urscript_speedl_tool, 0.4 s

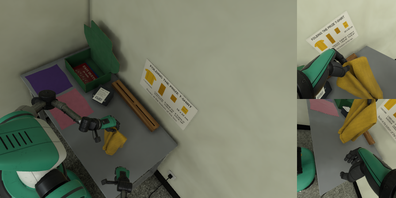R 91 1421 366, -11 99 -6, 6 7 100, 41, tips 15 19 124, 21 75 126, 4 75 126, -13 75 122, -28 77 110. L 53 1273 601, 35 93 6, -80 34 -50, 0, tips 16 -46 122, 16 -60 126, 4 -56 125, -13 -51 122, -28 -52 110. Base. Camera 1534, 16 82 54, 98 -19 0

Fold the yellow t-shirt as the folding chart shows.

speedl(in_tool([-0.005, -0.057, -0.005, -0.08, -0.16, -0.08]), a=5) # right
rq_move(145) # right
set_thumb([0.000, 0.000, 0.000]) # right
set_index([0.000, 0.000, 0.000]) # right
set_middle([0.000, 0.000, 0.000]) # right
set_ring([0.000, 0.000, 0.000]) # right
set_little([0.000, 0.000, 0.000]) # right
speedl(in_tool([0.053, -0.029, 0.016, -0.05, 0.17, 0.48]), a=5) # left
rq_move(255) # left
set_thumb([-0.001, 0.001, 0.004]) # left
set_index([0.001, 0.000, 0.001]) # left
set_middle([0.000, 0.000, 0.000]) # left
set_ring([0.000, 0.000, 0.000]) # left
set_little([0.000, 0.000, 0.000]) # left
set_base([0.000, 0.000, 0.000])
